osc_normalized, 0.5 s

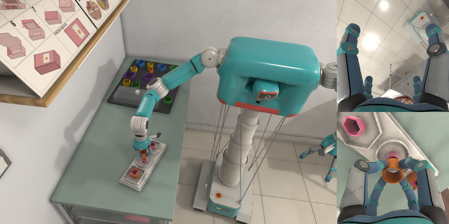R 445 -504 946, 0 1 -100, 99 -15 0, 31, tips 0 -22 123, 22 0 122, 0 23 122, -23 0 123. L 474 213 1223, 0 0 -100, 0 -100 0, 126, tips 0 73 123, 73 0 123, 0 -73 123, -73 0 123. Base. Camera 1098 -183 1929, -69 -20 -69, -29 96 1

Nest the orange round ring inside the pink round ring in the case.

[-0.013, 0.013, -0.065, -0.017, 0.011, 0.014, 0.74, 0.000, 0.000, 0.000, 0.003, 0.000, 0.007, -0.006, 0.002, 0.001, 0.000, 0.000, 0.000, 0.000, 0.000, 0.000, 0.000, 0.000, 0.000, -1.00, 0.000, 0.000, 0.000, 0.000, 0.000, 0.000, 0.000, 0.000, 0.000, 0.000, 0.000, 0.000, 0.000, 0.000, 0.000]
